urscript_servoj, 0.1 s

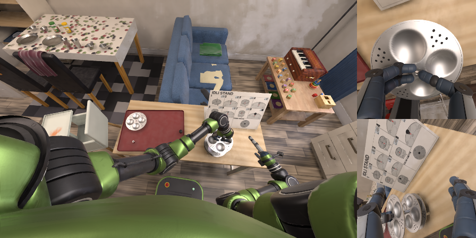R joints 66 -8 89 90 -99 56, 413 -423 175, 80 20 -57, -36 -60 -71, 126, tips 0 -75 146, 12 74 147, -12 74 147. L joints -44 24 68 36 -75 113, 438 -217 146, 0 0 -100, -30 -95 0, 5, tips 0 12 129, 12 -9 131, -12 -11 131. Torso joints 762. Base. Camera 98 7 971, 48 7 -87, 14 -99 0
servoj([1.1518, -0.1428, 1.5454, 1.5654, -1.7237, 0.9809]) # right
rq_move(0) # right
set_thumb([0.000, -0.075, 0.146]) # right
set_index([0.012, 0.074, 0.147]) # right
set_middle([-0.012, 0.074, 0.147]) # right
servoj([-0.7730, 0.4148, 1.1893, 0.6367, -1.3053, 1.9635]) # left
rq_move(245) # left
set_thumb([0.000, 0.012, 0.129]) # left
set_index([0.012, -0.009, 0.131]) # left
set_middle([-0.012, -0.011, 0.131]) # left
set_torso([0.762])
set_base([0.000, 0.000, 0.0000])

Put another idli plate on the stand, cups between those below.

servoj([-0.7725, 0.4167, 1.1725, 0.6374, -1.2896, 1.9603]) # left
rq_move(255) # left
set_thumb([0.000, -0.001, 0.120]) # left
set_index([0.012, 0.002, 0.122]) # left
set_middle([-0.012, 0.000, 0.126]) # left
